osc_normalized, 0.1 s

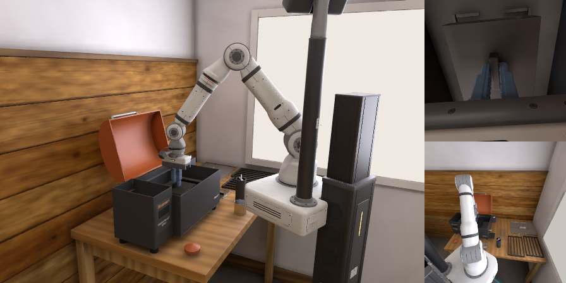R 408 343 154, 0 0 -100, 91 42 0, 12. Base. Camera -636 1012 631, 75 -62 -23, -63 -77 2

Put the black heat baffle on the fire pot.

[-0.007, 0.001, -0.013, 0.000, 0.000, 0.000, 0.99, 0.000, 0.000, 0.000]
